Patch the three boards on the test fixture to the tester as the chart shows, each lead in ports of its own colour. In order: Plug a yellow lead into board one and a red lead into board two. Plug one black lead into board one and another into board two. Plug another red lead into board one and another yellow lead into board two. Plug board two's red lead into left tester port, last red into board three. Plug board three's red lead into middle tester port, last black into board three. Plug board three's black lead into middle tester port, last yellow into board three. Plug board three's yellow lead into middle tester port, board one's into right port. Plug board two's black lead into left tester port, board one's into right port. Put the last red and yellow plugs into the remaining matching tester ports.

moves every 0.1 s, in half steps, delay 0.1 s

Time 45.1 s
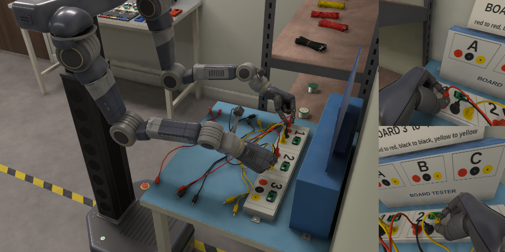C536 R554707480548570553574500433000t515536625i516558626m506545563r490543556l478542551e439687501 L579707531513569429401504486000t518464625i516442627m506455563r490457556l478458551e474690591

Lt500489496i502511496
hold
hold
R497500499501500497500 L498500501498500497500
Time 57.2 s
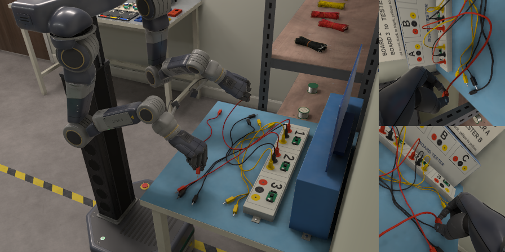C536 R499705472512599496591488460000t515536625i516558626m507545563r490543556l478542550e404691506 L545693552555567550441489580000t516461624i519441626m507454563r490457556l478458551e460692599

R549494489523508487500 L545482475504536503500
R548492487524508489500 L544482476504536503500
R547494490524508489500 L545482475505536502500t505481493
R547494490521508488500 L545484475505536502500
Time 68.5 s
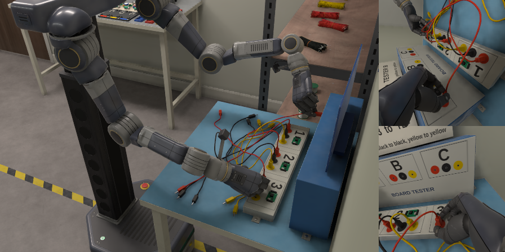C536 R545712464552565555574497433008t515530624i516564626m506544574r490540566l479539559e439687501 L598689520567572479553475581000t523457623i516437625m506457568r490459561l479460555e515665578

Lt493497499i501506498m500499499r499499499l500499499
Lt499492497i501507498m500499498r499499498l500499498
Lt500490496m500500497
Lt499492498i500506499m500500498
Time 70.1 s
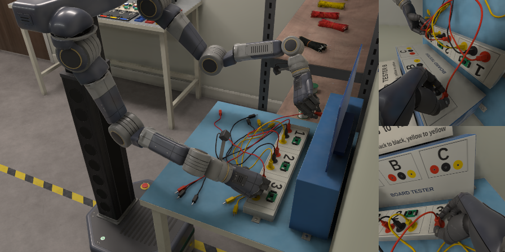C536 R545713463552565555574498433008t515530624i516564626m506544574r490540566l479539559e438688501 L597691519567571479552475582004t515466624i515437625m507457573r490460565l479461559e513667578

Lt502486495i502511496l501500497
Li501508498m500500497r500500497l501499497
Lt500493498i500501500m500500497r500500497l501499498
L502498499t500497499i500499501m500500497l500500498
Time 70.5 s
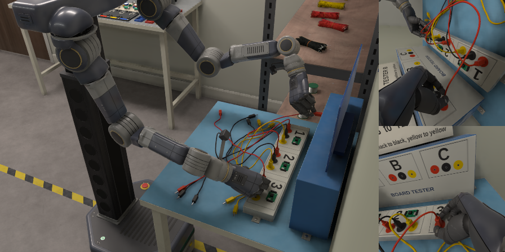C536 R545713463552565555574498433008t515530624i516564626m506544574r490540566l479539559e438688501 L595691520567571479552475582000t516461623i516444623m507457570r490460562l479460556e511670579

L506496499t500496499m500500497r500499498l500499498
L511494499m500499498
L515494498t500495499i500501500
L516494496t499495499i500503499r500499499
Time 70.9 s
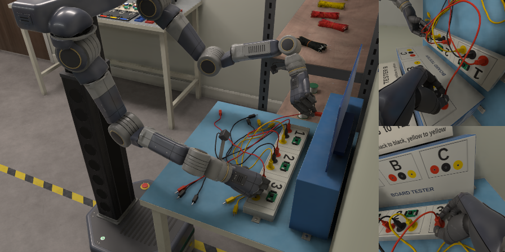C536 R545713463552565555574497433008t515530624i516564626m506544574r490540566l479539559e438688501 L596690520567571479552475581000t518459623i516442624m507456567r490459560l479459554e512669579

L518494492t497495498i500505498m500500499
L522496490t496498500i500503499
L526496490m499500500
L532496487t495499500m500500501l500501501
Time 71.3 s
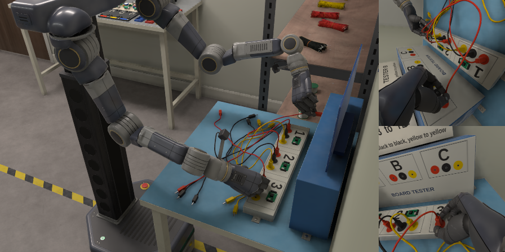C536 R545712464552565555574497433008t515530624i516564626m506544574r490540566l479539559e439687501 L597690520566572479553475581000t522457623i516440624m507456566r490458559l479459554e514666578

L535496485
L529498486t491498499i500507498
L523500487t488500500i501507498
Lt488499501i501508498m500500499l501499499
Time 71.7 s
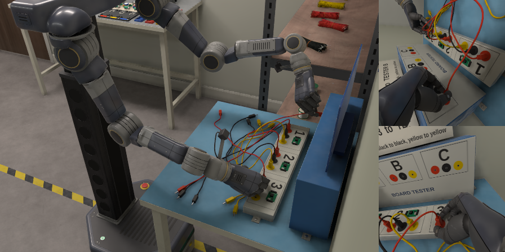C536 R545712464552565555574497433008t515530624i516564626m506544574r490540566l479539559e439687501 L599689519566572479553475581000t529455621i515438625m507456567r490458559l478460554e516664578

Lt488498500i501509497r500500499
L519502489t494498500i501507498
L508506493t496499500i500502499
L496510497t499501500i500499500m500500501r500500501l500501501
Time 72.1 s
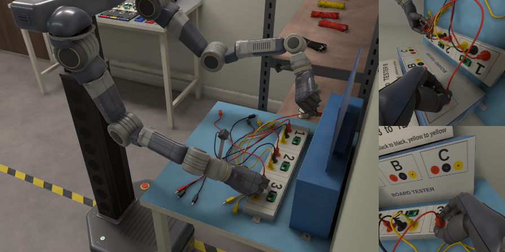C536 R545712464552565555574497433008t515530624i516564626m506544574r490540566l479539559e439687501 L599689519566572479553475581000t530456621i516439625m507456566r490458559l479459553e516664577

L495510498t499502500i500497500
Lt499501500
Li500500501
Lt499499500
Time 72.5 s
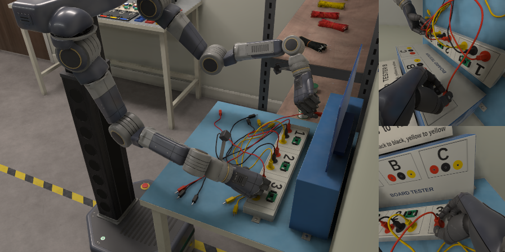C536 R546713463552565555574498433008t515530624i516564626m506544574r490540566l479539559e439687501 L599690519567571479552475581000t530459621i516436625m507456567r490458560l478460554e514666578

Li500502500
Lt499498500
L499502498500498500500
L492502502499490498500t499497500
L486500503497482495500
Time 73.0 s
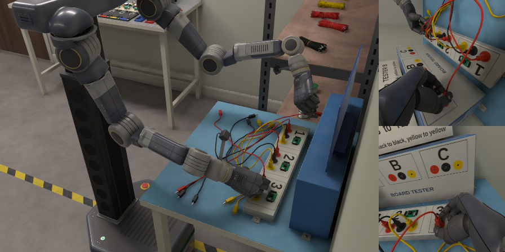C536 R545713463552565555574498433008t515530624i516564626m506544574r490540566l479539559e438687501 L599690519567571479552475582000t529459621i516438625m507456567r490458560l478460554e514667578

L488498502498486497500t499497499
L494496501
L502496499
L507498496
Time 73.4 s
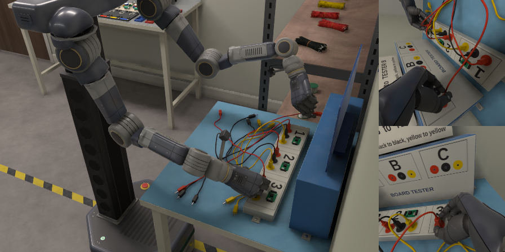C536 R545713463552565555574498433008t515530624i516564626m506544574r490540566l479539559e438688501 L597691520570570485544475586000t528457621i516438625m507456567r490458560l478460554e510670579

L507498496
L506498494t499499499
Lt498499499
hold
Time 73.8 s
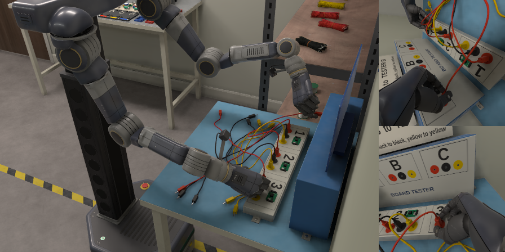C536 R545713463552565555574498433008t515530624i516564626m506544574r490540566l479539559e438688501 L598691519570570485544475586000t530457621i516438625m507456567r490458560l478460554e511669578

Lt497499500
hold
L497498499t497502500i500498500
L491498505t497502500
L483498510
L478498514t498501501
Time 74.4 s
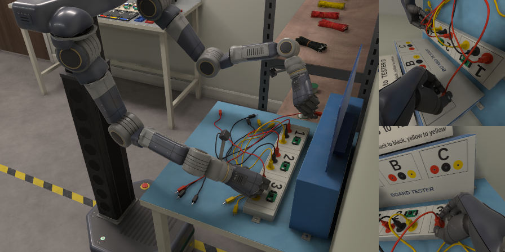C536 R545713463552565555574498433008t515530624i516564626m506544574r490540566l479539559e438688501 L598691519570570485544475586000t529459620i516437625m507456567r490458560l478460554e511670578

L481498515t498505502m500500501r500500501l500500501
Lt494508503i499499500m500501503r500500502l500500502
L496498505t492509503m499501505r500500503l500501504
Lt492508502i499499500m499500505r499500503
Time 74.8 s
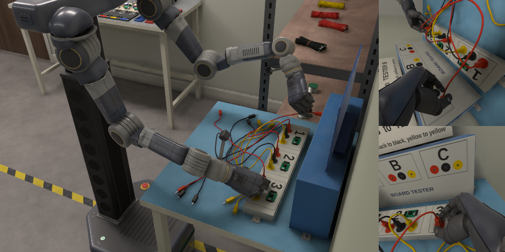C536 R545713463552565555574498433008t515530624i516564626m506544574r490540566l479539559e438688501 L595691522570569485544475586002t525463622i516436625m507456568r490458561l478460555e508673580

Lt494505501m500500502
Lt496503500m500500502r500500502l501500502
Lt498502500m500500502
L504498495
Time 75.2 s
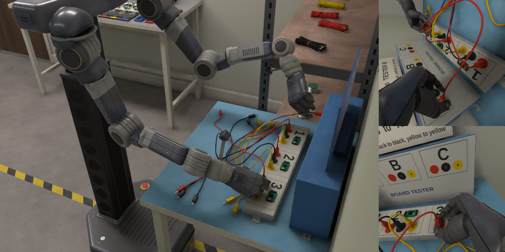C536 R545713463552565555574498433008t515530624i516564626m506544574r490540566l479539559e438688501 L595691522570570485544475586010t516471624i515435625m506457573r490459564l479461559e508673580

L516498487499498498500r500501501
L521498484
L517500489t499500500r500501501
L510498492
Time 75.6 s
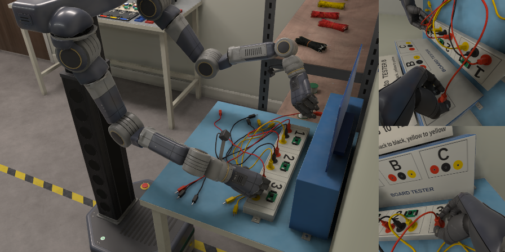C536 R545713463552565555574498433008t515530624i516564626m506544574r490540566l479539559e438688501 L598691520571569485543475587011t516472624i515435625m506457574r490459565l479461560e510670579

hold
hold
hold
hold
Lt500495500i500504500
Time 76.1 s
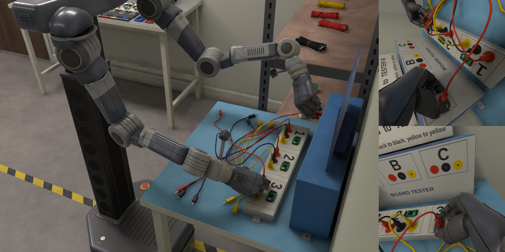C536 R545713463552565555574498433008t515530624i516564626m506544574r490540566l479539559e438688501 L599691519571569485543475587011t515472624i515435625m506457574r490460566l479461560e511669578

L497500504
hold
Lt500496500i500504500
Lt500496500i500504500
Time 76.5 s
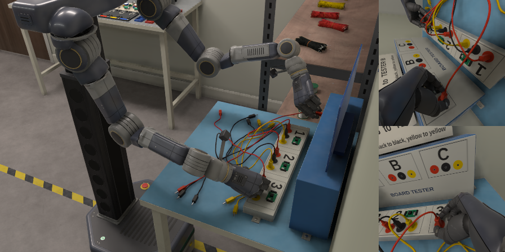C536 R545713463552565555574498433008t515530624i516564626m506544574r490540566l479539559e438688501 L599691519571569485543475587005t515467624i515438625m506457574r490460566l479461560e511669578

Lt500496500i500502500
Lt500498500i500499500
Lt502485494i503516494m500500499r500500499l500500499
L502498499t504470485i507532484m500500497r500500497l500500497
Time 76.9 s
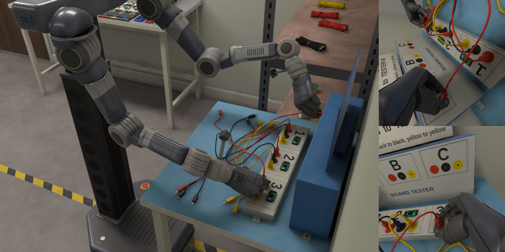C536 R545713463552565555574498433008t515530624i516564626m506544574r490540566l479539559e438688501 L599691519571569485543475587002t515465625i515439626m506457574r490460566l479461560e511669578

L505498497t506460476i509541474
L508496498m500500497r500500497l501500497
L512494498t505462478m500500497r500500497l501499497
L516494496m500500497
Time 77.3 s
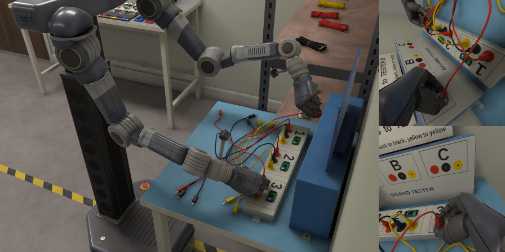C536 R545713463552565555574497433008t515530624i516564626m506544574r490540566l479539559e438688501 L600691519570570485544475586000t517461623i516441625m506456571r490460562l479461556e512669578

L518494495t504464478m500500497r500500497l500500498
Lm500500497l500500498
L514494497m500500497r500499497l500500498
hold
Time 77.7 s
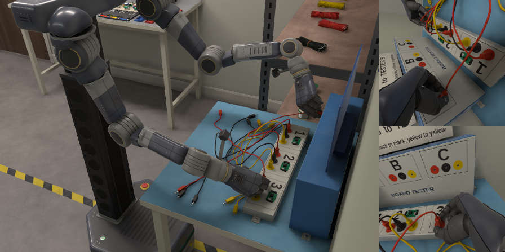C536 R545713463552565555574497433008t515530624i516564626m506544574r490540566l479539559e439687501 L601691519570570485544475586000t517461623i516441625m506456567r490460559l479460553e513667578

Lm500500497l500499498
Lt503464479i508540474r499499499
L512494498
L515494498m500499498r500499499l500499499
L515494498
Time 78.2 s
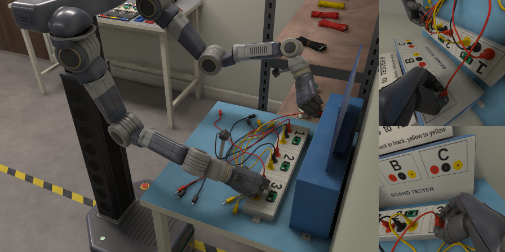C536 R545713463552565555574497433008t515530624i516564626m506544574r490540566l479539559e439687501 L601691519570570485544475586000t517460623i517441625m507456563r490458557l478459551e513667577

L517494497t505463478i508540475m500499499r500499499
hold
hold
L508496498
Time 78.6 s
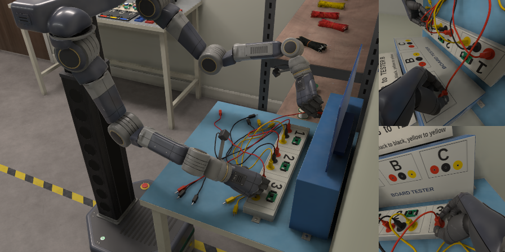C536 R545713463552565555574497433008t515530624i516564626m506544574r490540566l479539559e439687501 L601691519570570485544475586000t517460623i517441625m507455562r490457556l478458551e514666577

L499498498
L495498498
L493498499
L493498499
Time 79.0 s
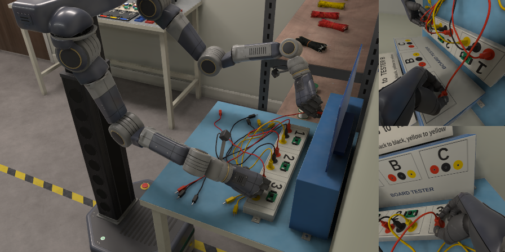C536 R546713463552565555574498433008t515530624i516564626m506544574r490540566l479539559e439687501 L601691519571569485543475586000t516461623i516441625m507455562r490457556l478458551e512668578

hold
L495498498
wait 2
L493498499
L492498502
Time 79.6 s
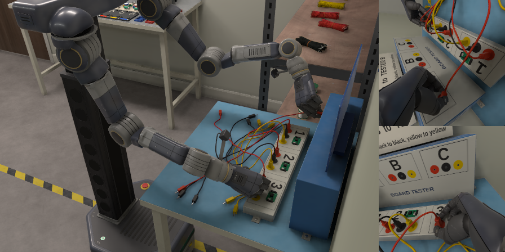C536 R545713463552565555574498433008t515530624i516564626m506544574r490540566l479539559e438688501 L600691519571569485543475587000t515461623i516441625m507455562r490457556l478458551e512669578

hold
hold
L493498499t504479491i504522491
L495498498t501500500i500501500
Lt500501500i500498500
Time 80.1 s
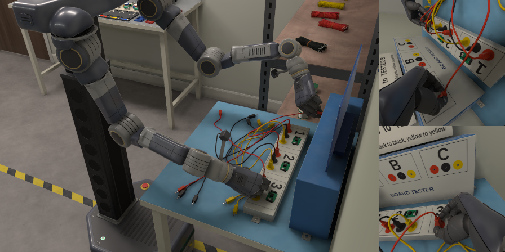C536 R545713463552565555574498433008t515530624i516564626m506544574r490540566l479539559e438688501 L600691519571569485543475587000t514461623i516441625m507455562r490457556l478458551e512669578

Lt500502500i500497500
Lt501502499i500497499
Li500498500
Li500501500
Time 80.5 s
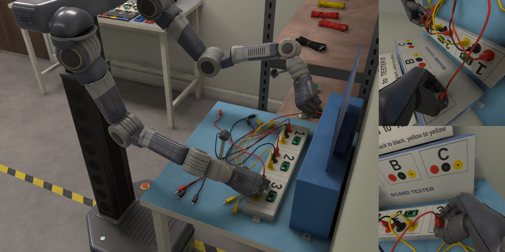C536 R545713463552565555574498433008t515530624i516564626m506544574r490540566l479539559e438688501 L600691519571569485543475587003t514465623i516438625m507455562r490457556l478458551e512669578

Li500502500
R497496499 L497496502
R489488492 L482484505
R480478484498500501500 L466472510500498500500
R469472481494498506500 L452476520497488499500t500501500m500500501
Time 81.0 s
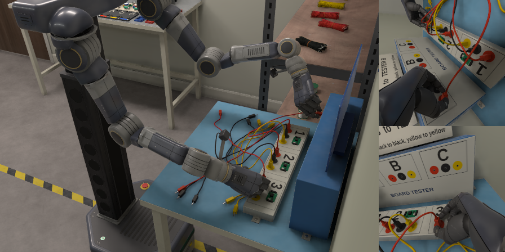C536 R545712462552565555574497433008t515530624i516564626m506544574r490540566l479539559e438688501 L599690519571569485543475587004t515465622i516438625m507455562r490457556l478458551e511670578

R465470483487498510500 L444486527497476499500t500503501i500499500m500500502r500503503l500501501
R465476490479496512500 L443498529495466498500t500504502m500501507r500502506l501502505e438546507
R467482498476496515500 L445504528495464498500m500501505r500501505l500501504
R469486501475496516500 L448508529495464498500i499499501m500501507r500500503l501501506
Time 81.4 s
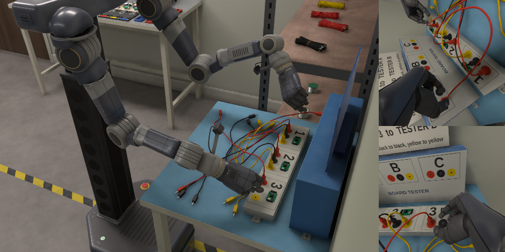C536 R538707459547573549576496435008t515530624i516564626m506544574r490540566l479539559e436688500 L588686524573568495528477593006t515468623i516437625m507456565r490460559l478460552e500678581

R471486502475494516500 L450508530496462497500m500500505r500500502
R471488502475494516500 L450510530496462497500m500500505r500500502l501501504
R470492503475494516500 L450512530495464498500r500500502l500500502
R470496503475496516500 L450514530495464498500r500500502
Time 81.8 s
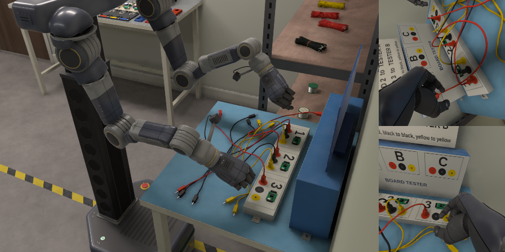C536 R530704458534588533579493439008t515530624i516564626m506544574r490540566l479539559e433689501 L575689533572567515497481598008t515470624i515436626m507456573r490460563l479461559e483687585

R470496503475496516500 L449514528496462497500r500500502
R470498503475494516500 L451516527496462497500r500500502
R471502502475494516500 L452518529495462498500
R472504504475496516500 L453518531495462498500
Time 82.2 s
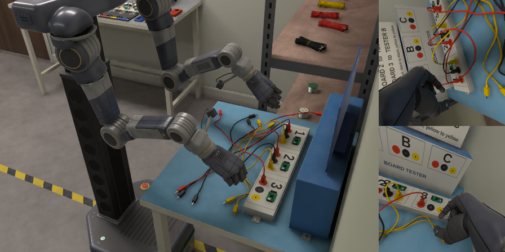C536 R523704458521596516582491444008t515530624i516564626m506544574r490540566l479539559e430690502 L564692539567567532470485594008t515470624i515436626m507456574r490460566l479461559e472691590

R471506505475496516500 L455520530495462498500
R470506503476494518500 L455522530495464498500
R471508502476494518500 L455522530495464498500
R471510502475496516500 L455522530495462498500
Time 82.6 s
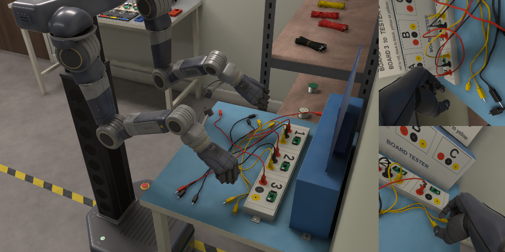C536 R516706458508600498585492448008t515530624i516564626m506544574r490540566l479539559e426691503 L554697546557568547445489583008t515470624i515436626m507456574r490460566l479461559e464692595

R471510505475496516500 L454524528496462497500
R471510505475494516500 L455524530496462497500
R470512503475494516500 L456524529495462498500
R470514503475496516500 L456524529495462498500
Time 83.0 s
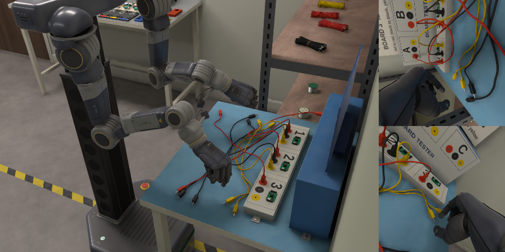C536 R511708457498598481588493452008t515530624i516564626m506544574r490540566l479539559e422691504 L545702552545569557426493567008t515470624i515436626m507456574r490460566l479461559e461692598

R471514502475496516500 L457522530495462498500
R471514502475494516500 L456522531495464498500
R470514503475494516500 L456524531495464498500
R470512503475496516500 L455524530495462498500
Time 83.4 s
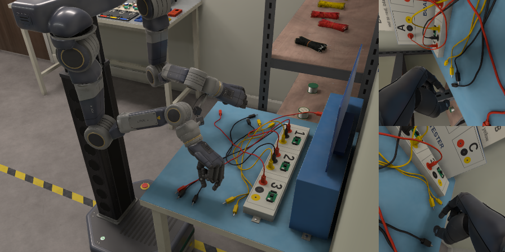C536 R503711457486591460591495458008t515530624i516564626m506544574r490540566l479539559e414692504 L534708560527571565409497541008t515470624i515436626m507456574r490460566l479461559e458691602

R470514503475496516500 L456522529496462497500
R472514504476496515500 L459522530496464497500
R477512504480496513500 L461520529495466498500
R480510502485498510500 L469516522496474500500
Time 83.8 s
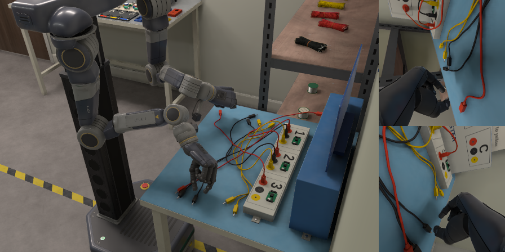C536 R497714457478581445592498461008t515530624i516564626m506544574r490540566l479539559e410692504 L525712566511573567401500517008t515470624i515436626m507456574r490460566l479461559e458691603

R487506501490498506500 L479510516498482501500
R494502501495498503500 L489504509
hold
L498500501
